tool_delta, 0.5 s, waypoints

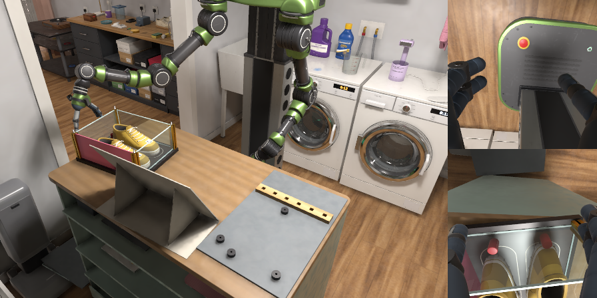R -629 776 1393, 5 100 6, 44 -8 90, 126, tips 0 -75 146, 12 73 147, -12 73 147. L 177 1162 1464, 1 100 0, -81 0 59, 83, tips 0 51 145, 12 -49 147, -12 -50 146. Base. Camera 1748, 0 55 83, 100 0 0

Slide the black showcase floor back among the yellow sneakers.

R488464584505485494500t500500500i500500500m500500500 L500500500500500500501t500500500i500500500m500500500 B500500500
